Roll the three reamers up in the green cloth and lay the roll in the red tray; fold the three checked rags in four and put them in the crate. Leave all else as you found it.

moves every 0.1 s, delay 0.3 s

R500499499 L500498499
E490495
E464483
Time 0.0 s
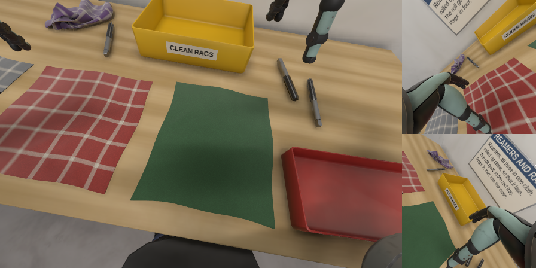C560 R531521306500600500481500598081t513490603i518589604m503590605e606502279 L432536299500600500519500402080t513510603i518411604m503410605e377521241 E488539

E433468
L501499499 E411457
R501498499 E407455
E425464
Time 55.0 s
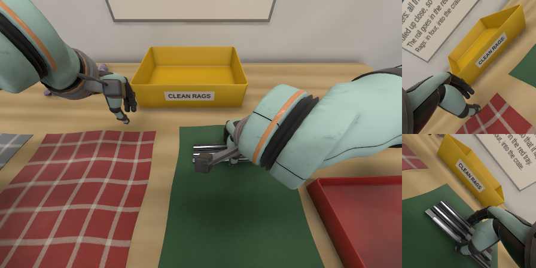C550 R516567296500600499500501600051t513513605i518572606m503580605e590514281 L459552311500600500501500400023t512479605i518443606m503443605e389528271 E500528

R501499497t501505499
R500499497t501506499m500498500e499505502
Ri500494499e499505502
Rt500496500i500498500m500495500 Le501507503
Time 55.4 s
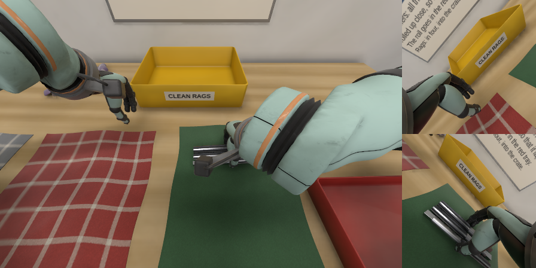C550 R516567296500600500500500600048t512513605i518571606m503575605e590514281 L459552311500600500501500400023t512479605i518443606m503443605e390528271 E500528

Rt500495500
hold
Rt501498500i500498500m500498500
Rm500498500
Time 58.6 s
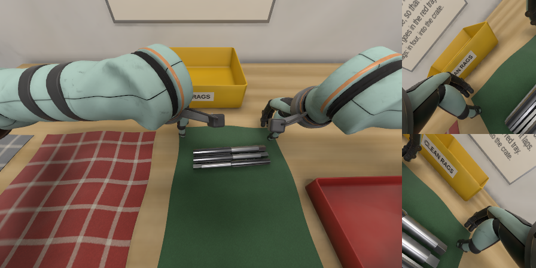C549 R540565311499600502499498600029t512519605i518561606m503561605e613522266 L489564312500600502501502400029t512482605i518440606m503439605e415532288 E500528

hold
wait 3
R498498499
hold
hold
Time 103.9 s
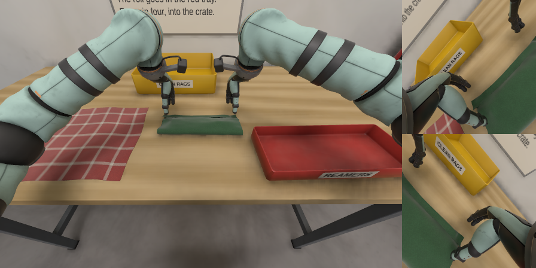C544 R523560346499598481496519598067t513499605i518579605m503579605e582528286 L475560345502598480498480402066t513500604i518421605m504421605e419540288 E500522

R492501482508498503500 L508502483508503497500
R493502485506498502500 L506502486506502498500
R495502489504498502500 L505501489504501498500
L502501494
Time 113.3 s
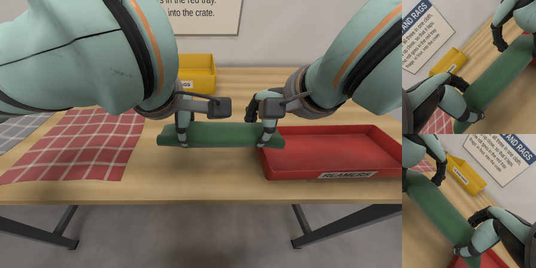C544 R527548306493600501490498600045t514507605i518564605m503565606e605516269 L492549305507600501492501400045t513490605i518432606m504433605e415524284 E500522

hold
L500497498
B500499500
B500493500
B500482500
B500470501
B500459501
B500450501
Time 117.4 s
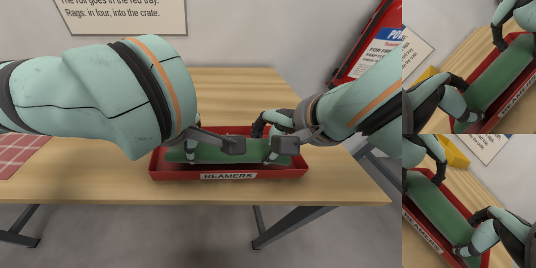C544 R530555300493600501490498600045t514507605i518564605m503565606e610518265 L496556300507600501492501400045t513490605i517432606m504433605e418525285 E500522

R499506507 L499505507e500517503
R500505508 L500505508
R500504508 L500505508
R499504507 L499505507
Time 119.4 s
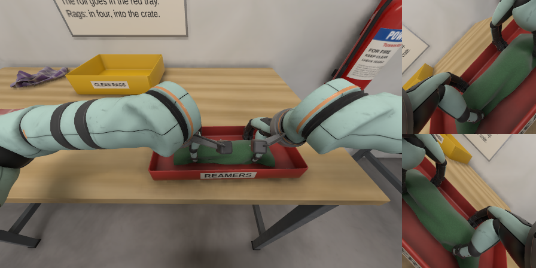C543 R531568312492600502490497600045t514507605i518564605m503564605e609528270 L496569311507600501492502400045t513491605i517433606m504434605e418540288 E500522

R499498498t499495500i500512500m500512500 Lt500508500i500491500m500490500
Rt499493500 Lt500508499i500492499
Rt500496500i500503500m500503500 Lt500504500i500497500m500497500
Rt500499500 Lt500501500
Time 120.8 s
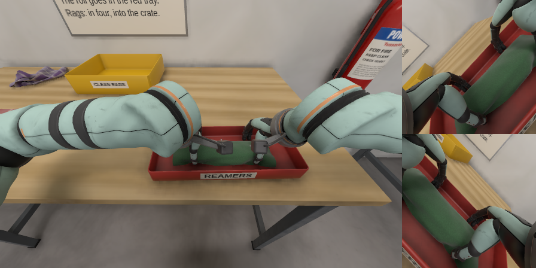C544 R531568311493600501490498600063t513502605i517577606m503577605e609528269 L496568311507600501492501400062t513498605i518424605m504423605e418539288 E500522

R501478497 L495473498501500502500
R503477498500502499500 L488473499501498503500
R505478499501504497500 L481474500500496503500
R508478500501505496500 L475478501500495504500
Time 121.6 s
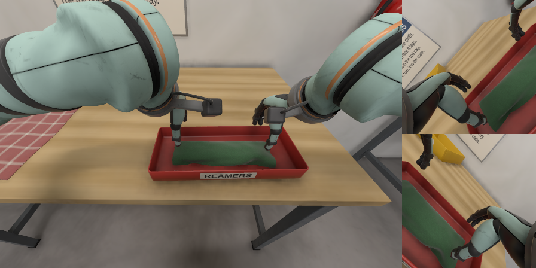C544 R535553311497600502497498600063t513502605i517577606m503577605e609519267 L486550311501600502498502400062t513498605i518424605m504423605e413524284 E500522

R519492504501501499500 L470495504e477510489
R516494503 L475496502
R512496503 L482498502
R507498501 L490498501
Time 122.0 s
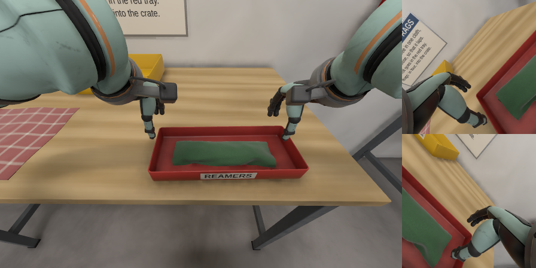C544 R542548312500600502500498600063t513502605i517577606m503577605e612517263 L473547313500600503499503400062t513498605i518424605m504423605e403525279 E500522

hold
hold
hold
hold
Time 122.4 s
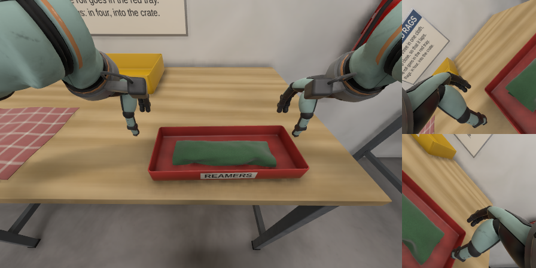C544 R547547313500600503500497600063t513502605i517577606m503577605e615518259 L467546314500600503499503400062t513498605i518424605m504423605e397527275 E500522

hold
L501499499
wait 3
R500495499 L500495499e500497499
R500488498501500500500e498493499 L500489498501500500500e498483492
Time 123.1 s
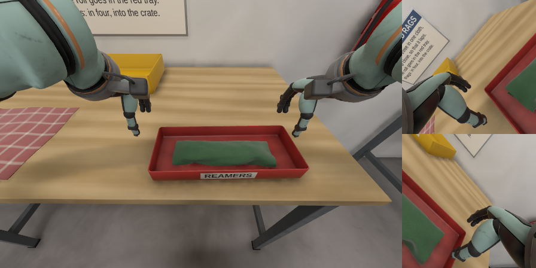C544 R547547313500600503500497600063t513502605i517577606m503577605e615518259 L467547314500600502499502400062t513498605i518424605m504423605e397526275 E500522

R499481496e498485497 L500481496e497470487
R499475495e497478495 L500475495e499466486
R499472497e496477496 L499471497501500499500e501467486
R500474499e497476495 L499473499e500469489
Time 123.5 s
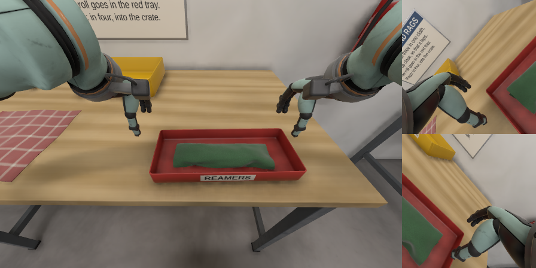C543 R547547314500600503500497600063t513502605i517577606m503577605e615518260 L467547315499600503499503400062t513498605i518424605m504423605e397524274 E500522

R500479500501500500500e497478495 L500478500e502474491
R500480500e497480496 L500481500e503477493
R500480500500500500500e497480496 L500481499e502477493
R500482499e497481497 L500481499e502479494
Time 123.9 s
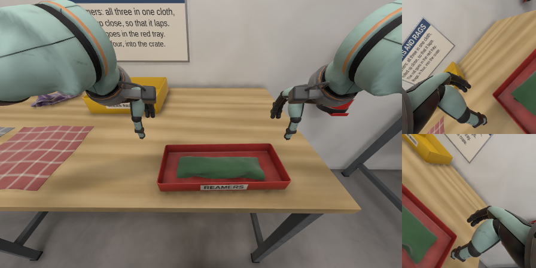C539 R547548321500600503500497600063t513502605i517577606m503577605e614520265 L467548321500600504499504400062t513498605i518424605m504423605e396522275 E500522

R499481499e497481497 L499481499e503479494
R499478500e497479496 L499479499e503476494
R500480499e496480497 L500480500500500500500e504477494
R500482500500500500500e496481497 L500482500e504478495
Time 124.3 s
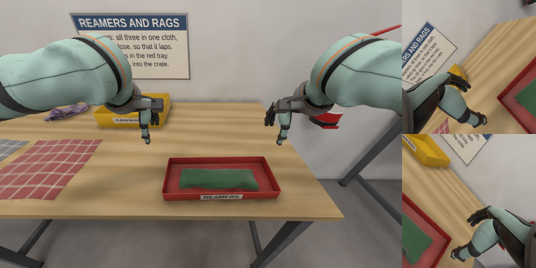C536 R547553328500600504500496600063t513502605i517577606m503577605e613523269 L467552329500600504499504400062t513498605i518424605m504423605e397523279 E500522

R500485501499500500500e496484498 L500484501e503481496
R500490501e497489500 L500490501499500500500e503486497
Re498493500 Le502491499
R499498500 L500499500
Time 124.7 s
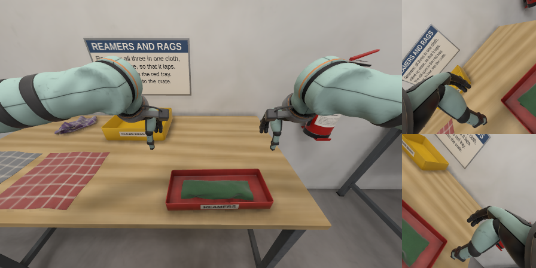C533 R547557336500600504500496600063t513502605i517577606m503577605e611526274 L467556336500600504499504400062t513498605i518424605m504423605e398525282 E500522

hold
R500499499
hold
hold
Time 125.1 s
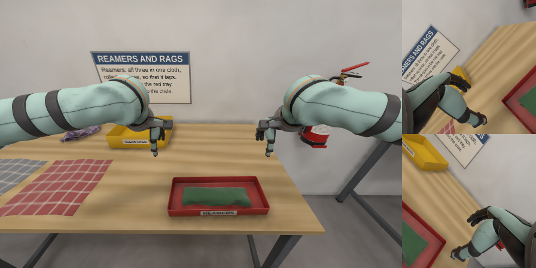C531 R547562341500600503500497600063t513502605i517577606m503577605e611530278 L467562341500600503499503400062t513498605i518424605m504423605e399528285 E500522

B501503500
B502509500
B504517500
B505524500
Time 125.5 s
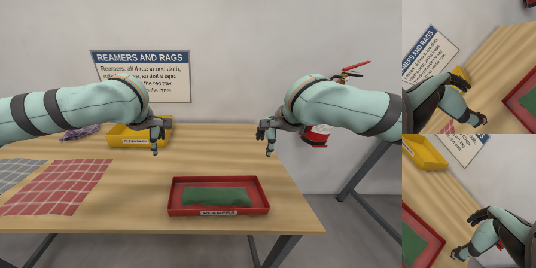C531 R547562340500600503500497600063t513502605i517577606m503577605e611530277 L467562341500600503499503400062t513498605i518424605m504423605e399527285 E500522

B507531500
R497497499 B509538500
B510543500
B511549500
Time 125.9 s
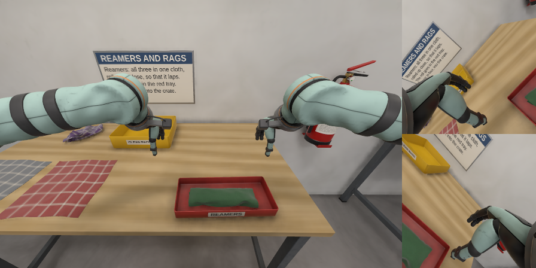C531 R546562340500600503500497600063t513502605i517577606m503577605e611530277 L466562341500600503499503400062t513498605i518424605m504423605e399527285 E500522

B512554500
B513558499
B514561499
B515564500
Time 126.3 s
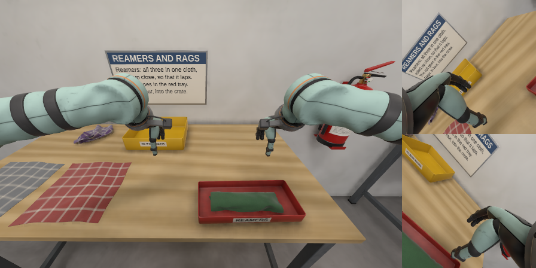C531 R547562340500600503500497600063t513502605i517577606m503577605e610530277 L467562341500600503499503400062t513498605i518424605m504423605e398527285 E500522

B515567500
B515568500
B515568500
B515568500
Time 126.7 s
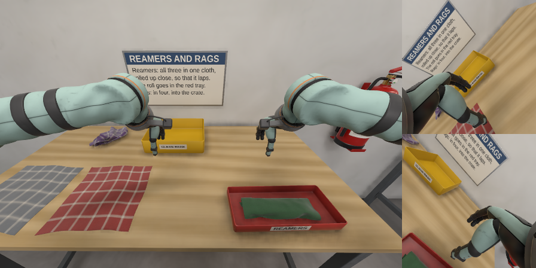C531 R547562340500600503500497600063t513502605i517577606m503577605e610530277 L467562341500600503499503400062t513498605i518424605m504423605e398527285 E500522

B515566500
B515564500
B514561500
B513558500
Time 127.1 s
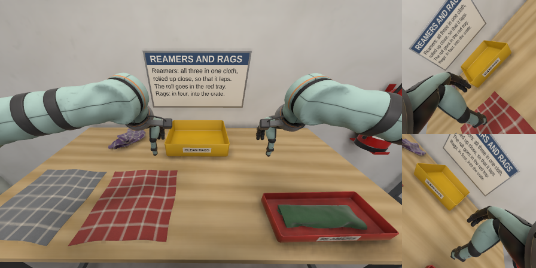C531 R547562340500600503500497600063t513502605i517577606m503577605e615530276 L467562341500600503499503400062t513498605i518424605m504423605e403527284 E500522

B512554500
B511549500
B510544500
B509538500
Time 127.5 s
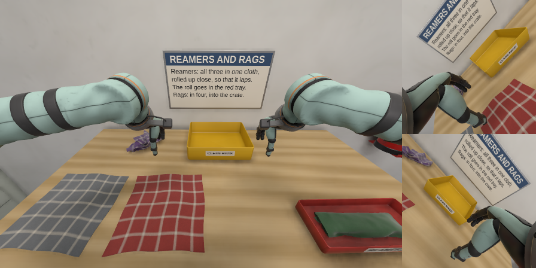C531 R547562340500600503500497600063t513502605i517577606m503577605e611529277 L467562340500600503499503400062t513498605i518424605m504423605e399527285 E500522

B507531500
B506524499
B504518499
B502511500
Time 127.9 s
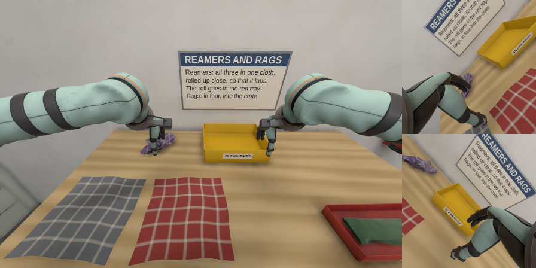C531 R547562340500600503500497600063t513502605i517577606m503577605e612529277 L467562341500600503499503400062t513498605i518424605m504423605e400527285 E500522

hold
hold
hold
hold
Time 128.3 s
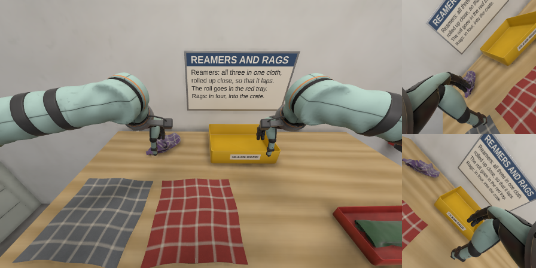C531 R547562340500600503500497600063t513502605i517577606m503577605e612529277 L467562340500600503499503400062t513498605i518424605m504423605e400527285 E500522

hold
hold
hold
L500498498
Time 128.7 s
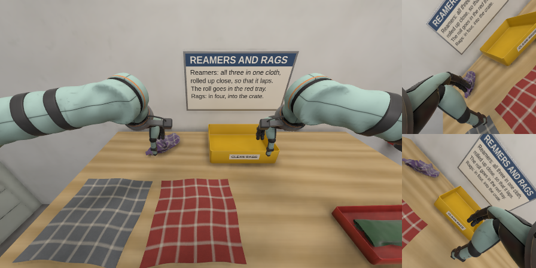C531 R547562340500600503500497600063t513502605i517577606m503577605e610529277 L467562341500600503499503400062t513498605i518424605m504423605e398527285 E500522

hold
hold
E500504
E500523
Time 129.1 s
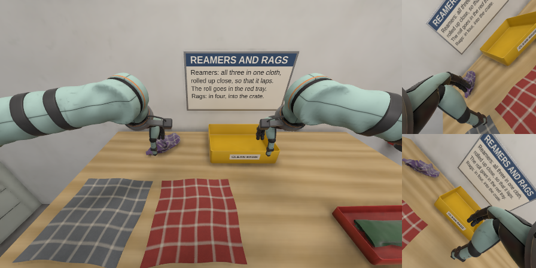C531 R547562340500600503500497600063t513502605i517577606m503577605e611529277 L467562340500600503499503400062t513498605i518424605m504423605e399527285 E500522

E500550
E500571
E500572
E500551
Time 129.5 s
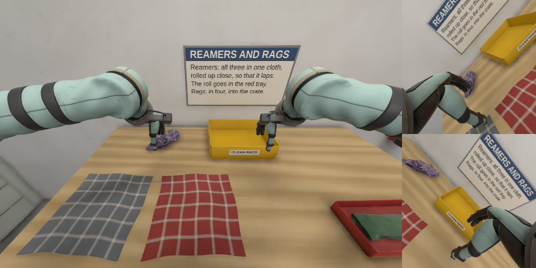C534 R547561341500600503500497600063t513502605i517577606m503577605e611528278 L467560341500600503499503400062t513498605i518424605m504423605e399526285 E500525

hold
hold
hold
hold
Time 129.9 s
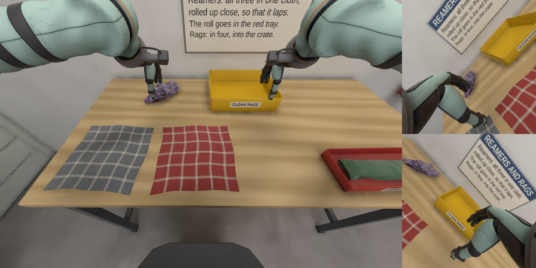C550 R547555345500600503500497600063t513502605i517577606m503577605e611523282 L467555345500600503499503400062t513498605i518424605m504423605e399521289 E500541

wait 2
R497502500500496500500t500501500i500499500m500498500 L501503493500504500500t500498500i500503500m500502500
R494505501500492500500t500507500i500493500m500495500 L502508487500508500500t500495500i500506500m500505500
R491508501500488500500t500504500i500491500 L503512483500512500500m500505500
R489511502499485500500t500504500i500496500m500495500 L505514480499515500500t500495500i500506500m500505500
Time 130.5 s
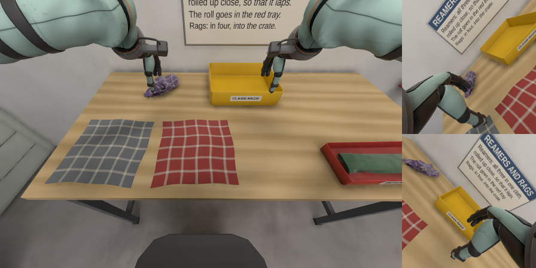C551 R547555345500600503500497600063t513502605i517577606m503577605e611523282 L467555345500600503499503400062t513498605i518424605m504423605e399520290 E500542

R487512503499485500500t500504500i500497500m500495500 L506515479499515500500t500496500m500505500
R486512503500485500500i500498500 L506515479499515500500t500499500i500501500m500501500
R486512503500485500500t500504500 L506515479499515500500t500493500i500505500m500502500
R486513503500484500500t500505500i500496500m500498500 L507515479499515500500t500498500i500501500m500502500
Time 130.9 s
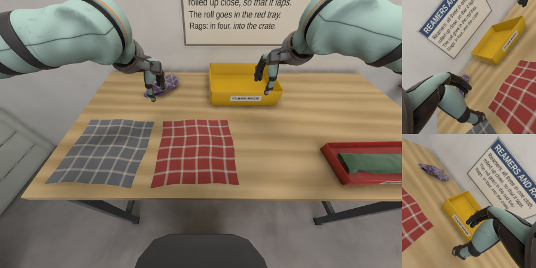C551 R543559346500600502483498598052t513506605i517570606m503572605e611527283 L469560338500600503482503402052t513493605i518430605m504428605e394524288 E500542

R485513502500484500500t500501500i500499500m500499500 L507515480499516500500t500496500i500503500
R485513503500485500500 L507515481499516500500t500501500i500498500
R484514503499485500500i500501500 L508514481499515500500
R483514503499485500500 L508514481499515500500
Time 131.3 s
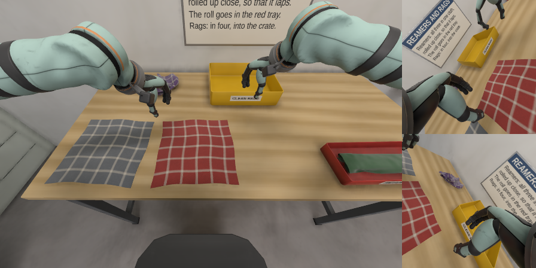C551 R537566348500600501460499591044t513511605i517567606m503568606e609533287 L472568329500600502460502409043t513488605i517434605m504431605e391530286 E500542

R482513503500485500500 L509514482499515500500
R481513503500485500500 L510514482499515500500
R479513504500485500500 L510513482500515500500
R477513504501484500500 L511512482500516500500
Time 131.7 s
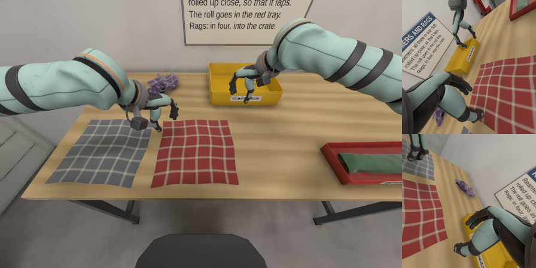C551 R531572350500600500442500581044t513511605i517567606m503568606e605539291 L475574322500600501441501419044t513489605i518433605m504432605e388535285 E500542

R476513504501484501500 L511511482499516500500
R476513504500485501500 L512511482499515500500
R475514504500485500500 L513512483500515499500
R474514504501485500500 L512512484500515499500
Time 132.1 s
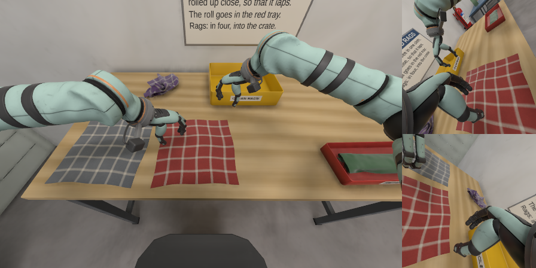C551 R520579352501600500422500562044t513511605i517567606m503568606e598546296 L480581314500600501422500438044t513489605i518432605m504432605e389541286 E500542

R475515504501485500500 L512513484500515500500
R476517504500485500500 L513515484500515500500
R478519503500485500500 L513516485500515500500
R480520502501485501500 L512518486500515500500
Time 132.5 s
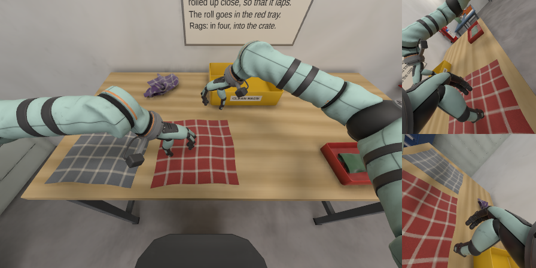C551 R510585354500600499410500545044t513511605i517567606m503568606e587552301 L485587307500600500411500455044t513489605i518432605m504432605e391546288 E500542

R483524502501485501500 L512523486500515499500
R486527502501486501500 L511527487500515498500
R490525501501488502500 L509525491500512498500
R494520500501492502500 L506519493500508499500
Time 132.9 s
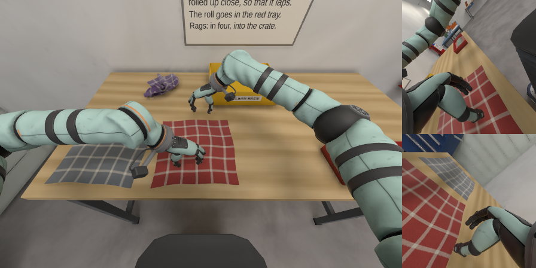C551 R499595356500600499402500519044t513511605i517567606m503568606e574558304 L491595300500600501402500480044t513489605i518432605m504432605e395554290 E500542

R497510499501496501500 L503510496500504499500
L502502498
R501498499
hold
